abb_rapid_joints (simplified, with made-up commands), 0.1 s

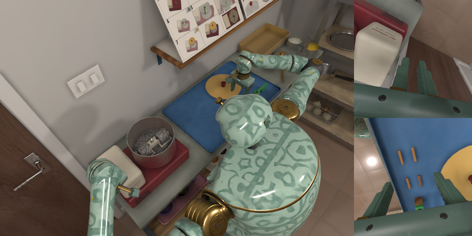R joints 104 93 -86 129 -124 116 -85, 351 -406 162, 1 1 -100, 99 -13 1, 73. L joints 152 80 -111 127 149 -126 100, 388 365 287, 20 3 -98, -16 99 0, 16. Torso joints 259. Base. Camera -19 408 1078, 45 -42 -79, -76 -65 -8
T_ROB_R: MoveAbsJ [104.4,93.1,-86.2,129.2,-124.3,116.4,-85.2], v10, fine, tool0;
T_ROB_R: g_MoveTo 73.3;
T_ROB_L: MoveAbsJ [151.6,80.2,-111.2,126.6,149.1,-126.4,99.9], v10, fine, tool0;
T_ROB_L: g_MoveTo 15.9;
Set_torso [258.7];
Set_base [0.0,0.0,0.0];

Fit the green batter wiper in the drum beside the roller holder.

T_ROB_R: MoveAbsJ [101.9,100.6,-87.7,123.4,-125.5,112.7,-96.3], v400, fine, tool0;
T_ROB_L: MoveAbsJ [151.6,80.1,-111.3,126.6,149.1,-126.5,100.0], v10, fine, tool0;
Set_base [0.0,-0.1,0.0];
